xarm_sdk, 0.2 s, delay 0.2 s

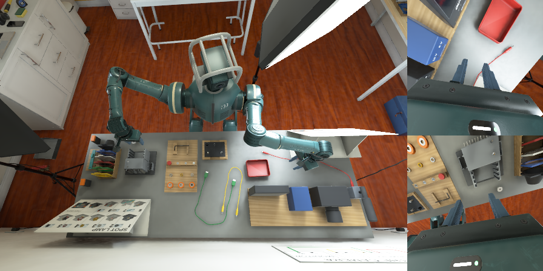R 340 -396 238, 0 0 -100, 0 -100 0, 60. L 384 442 152, 9 -24 -97, -92 -38 1, 35. Base. Camera 655 25 1143, -38 -7 -92, -7 100 -4
right.set_servo_cartesian([339.9, -396.0, 237.6, 179.8, 0.1, 0.0])
right.set_gripper_position(461)
left.set_servo_cartesian([384.4, 441.9, 151.6, 179.6, -14.6, -67.5])
left.set_gripper_position(267)
base.move(0.0, 0.0, 0.0)

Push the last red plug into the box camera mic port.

right.set_servo_cartesian([339.9, -396.2, 237.4, 179.8, 0.1, 0.0])
left.set_servo_cartesian([384.5, 441.7, 151.8, 179.6, -14.6, -67.5])
base.move(1.2, -55.3, -1.9)
